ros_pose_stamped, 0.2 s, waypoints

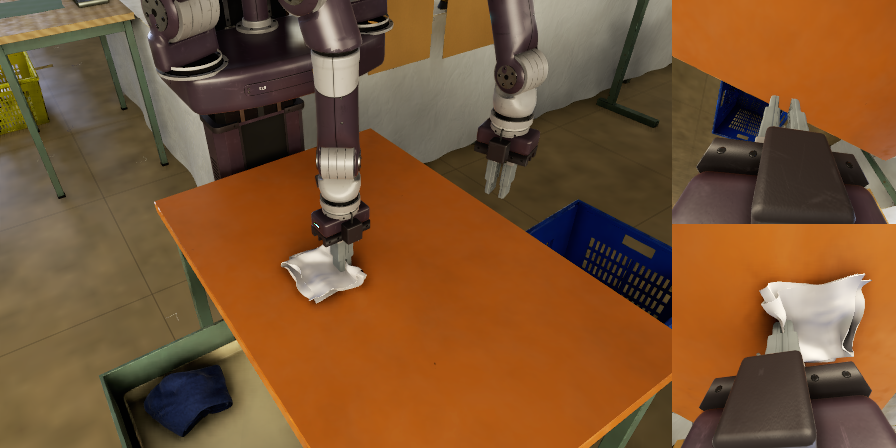R 371 -73 814, 1 0 -100, 1 -100 0, 3. L 464 215 922, 0 0 -100, -94 -35 0, 16. Base. Camera 992 -461 1481, -67 41 -62, 54 84 -3
right_pose: {position: {x: 0.3709, y: -0.0733, z: 0.8139}, orientation: {x: 1.000, y: 0.003, z: 0.003, w: 0.001}}
right_gripper: {position: 0.0033}
left_pose: {position: {x: 0.4639, y: 0.2145, z: 0.9216}, orientation: {x: 0.821, y: -0.572, z: 0.000, w: 0.002}}
left_gripper: {position: 0.0157}
base: {forward: 0.0000, left: 0.0000, turn_left: 0.000}

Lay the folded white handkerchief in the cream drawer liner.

right_pose: {position: {x: 0.3730, y: -0.0756, z: 0.8270}, orientation: {x: 1.000, y: 0.000, z: 0.001, w: 0.000}}
right_gripper: {position: 0.0034}
left_pose: {position: {x: 0.4644, y: 0.2141, z: 0.9213}, orientation: {x: 0.819, y: -0.573, z: -0.001, w: 0.002}}
base: {forward: 0.0002, left: 0.0000, turn_left: 0.000}
